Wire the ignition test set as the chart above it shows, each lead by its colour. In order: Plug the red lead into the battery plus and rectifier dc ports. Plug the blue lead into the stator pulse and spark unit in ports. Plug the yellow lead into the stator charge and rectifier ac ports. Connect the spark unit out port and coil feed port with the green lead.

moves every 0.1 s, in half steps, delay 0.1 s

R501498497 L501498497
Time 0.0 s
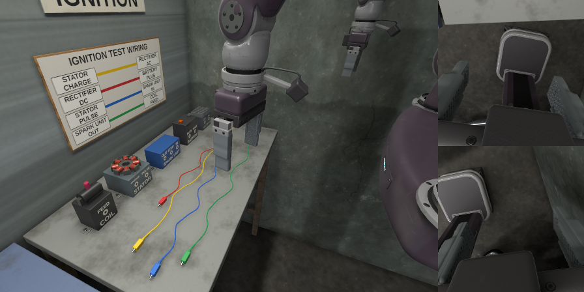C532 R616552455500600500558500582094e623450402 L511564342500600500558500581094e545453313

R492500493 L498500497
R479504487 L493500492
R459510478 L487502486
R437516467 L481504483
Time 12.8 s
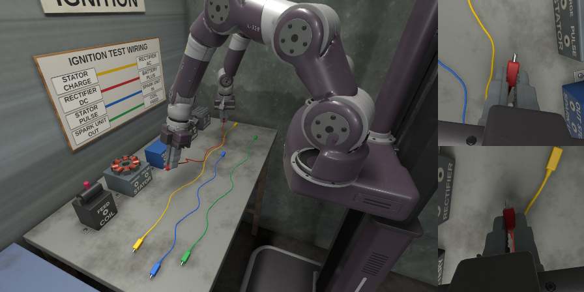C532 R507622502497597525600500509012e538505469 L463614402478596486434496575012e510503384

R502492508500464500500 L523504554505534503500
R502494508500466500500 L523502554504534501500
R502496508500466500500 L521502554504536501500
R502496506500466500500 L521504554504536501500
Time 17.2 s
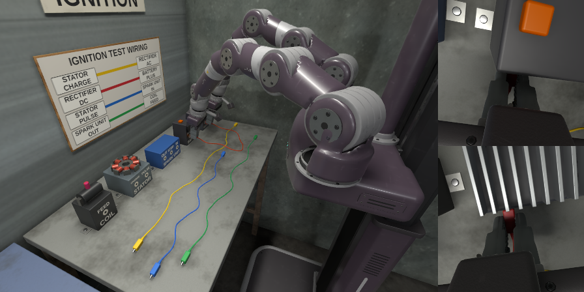C532 R489627505476597510539500592012e534515476 L474626470483596524538484591012e514532410

hold
R462494514505498509500 L460496514505498511500
R457492515505498511500 L455496516
L460496514507498510500
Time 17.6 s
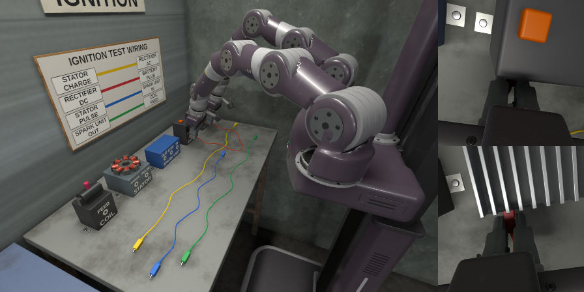C532 R488627505476597509538500592012e534516476 L473626471482595524538485591012e513533410

R457492515
hold
hold
hold
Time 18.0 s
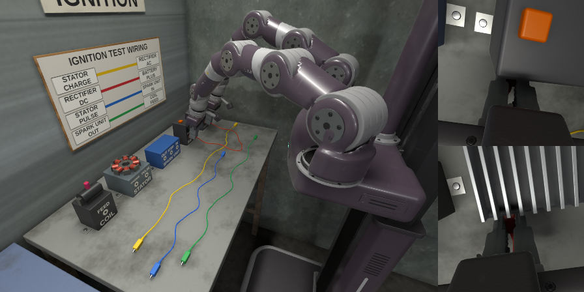C532 R488627506476597510538500593012e533516476 L473626471482595524538484591012e513533410

R475494508504500507500 L471496509504498507500
R486496502502500506500 L485498505504498505500
R497498497501500502500 L496498499502498501500
R505498494500500500500 L505498494500498500500
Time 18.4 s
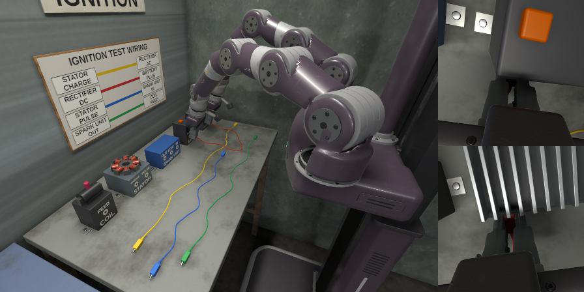C532 R487627506476597510538500593012e534514476 L473626471482595525538484591012e514530410

R506498492500500500500 L506498494
hold
hold
R503496497500500500500 B500500500
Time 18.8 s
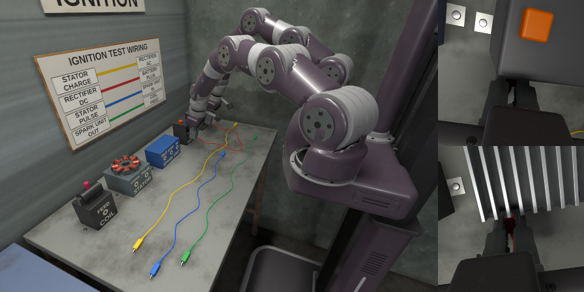C532 R487627506476596510538500592012e534513476 L473626471482595524537484591012e514529410

hold
hold
hold
R503496497500500500515 L504498493499500498515
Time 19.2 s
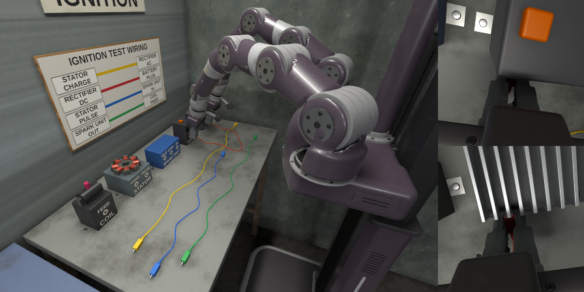C532 R487627506476597510538500592012e534513476 L473626471481595525537484591012e515529410

hold
L505498494500500500500
R501496498
hold
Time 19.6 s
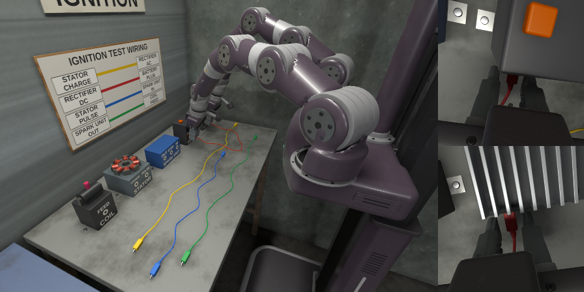C532 R488627505476597510538500592027e534513476 L474626470482595524538484591027e515529410

R506490494 L505486494
R514478491 L511470488
R522460483500504500500 L515454468500494500500
R527446473498510499500 L516448443498488499500
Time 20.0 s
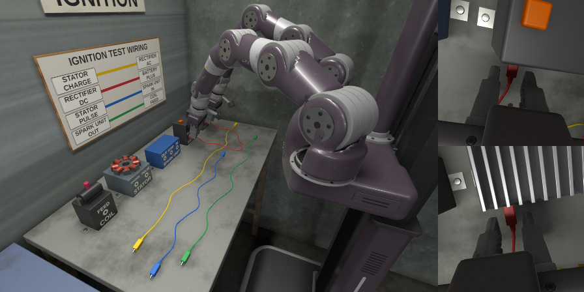C532 R490623504476597511539500592027e536508475 L476621468481595524536484592027e516522408

R522458462498518499500 L506462419497478497500
R515482454499528496500 L496484399494468495500
R510498451498532494500 L491498390494462495500
R508500450497534497500 L491502388494462495500
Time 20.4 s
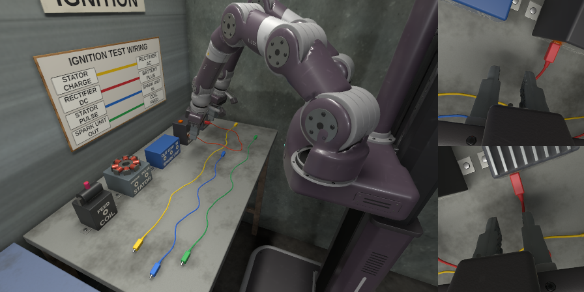C532 R494618495480597513555500584027e537502468 L475616448479596518516485598027e516509400

R509498449497534497500 L493500387494462495500
R511498448497534497500 L493498387494462495500
R511498448498534499500 L493500387494462495500
R511498448498534499500 L492500385495462497500
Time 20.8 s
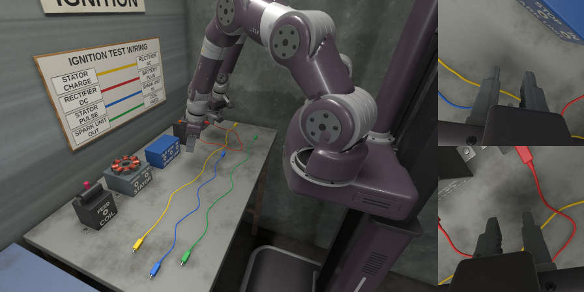C532 R496618485486598516574500567027e535500461 L473616425479597510488488599027e513503391

R511500448498536499500 L492500385495462497500
R511500448500536500503 L493500387495462497503
R509500449500534500500 L493500387495462497500
R510500451500534500500 L493500387494462500500
